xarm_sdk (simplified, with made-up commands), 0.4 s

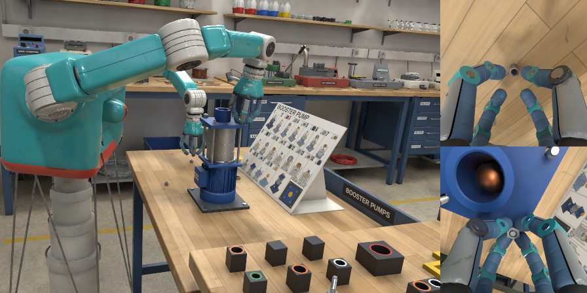R 512 -60 266, -14 7 -99, 99 -7 -14, 7, tips 0 -11 123, 11 0 123, 0 10 121, -10 0 122. L 371 325 45, 0 0 -100, 23 -97 0, 28, tips 0 20 123, 21 0 123, 0 -21 123, -21 0 123. Base. Camera 387 -1174 498, 6 96 -27, 100 -4 7
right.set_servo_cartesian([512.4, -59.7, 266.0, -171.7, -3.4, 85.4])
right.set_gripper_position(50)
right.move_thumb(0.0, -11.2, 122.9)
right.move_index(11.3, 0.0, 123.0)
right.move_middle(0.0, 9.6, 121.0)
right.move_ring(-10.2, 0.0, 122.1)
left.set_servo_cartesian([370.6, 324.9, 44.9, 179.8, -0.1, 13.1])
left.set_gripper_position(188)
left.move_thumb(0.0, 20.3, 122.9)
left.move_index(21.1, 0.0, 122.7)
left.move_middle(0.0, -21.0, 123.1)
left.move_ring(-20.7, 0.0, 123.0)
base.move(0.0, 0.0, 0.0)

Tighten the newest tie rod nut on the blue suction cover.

right.set_servo_cartesian([513.5, -61.9, 266.5, -172.3, 4.8, 32.3])
right.set_gripper_position(0)
right.move_thumb(0.0, 2.7, 114.0)
right.move_index(-8.1, 1.0, 110.7)
right.move_middle(-1.0, -8.6, 109.9)
right.move_ring(9.3, 1.0, 110.6)
left.set_servo_cartesian([370.6, 324.6, 44.9, 179.8, 0.0, 13.1])
left.set_gripper_position(184)
left.move_thumb(0.0, 20.4, 122.9)
left.move_index(21.2, 0.0, 122.6)
left.move_middle(0.0, -20.8, 122.3)
left.move_ring(-20.8, 0.0, 122.9)
